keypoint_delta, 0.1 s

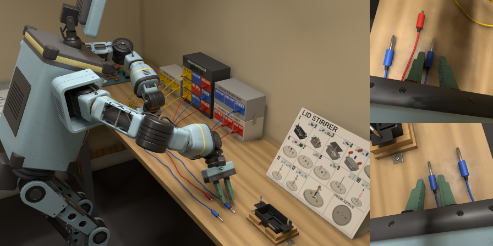R 153 936 1206, 30 80 -53, -87 1 -49, 25. L -192 936 1785, -31 79 52, 86 1 51, 25. Base. Camera 970, 0 47 88, 100 0 0

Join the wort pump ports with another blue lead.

R499512499501501502501501501 L498513499501499501501499502 B500500500
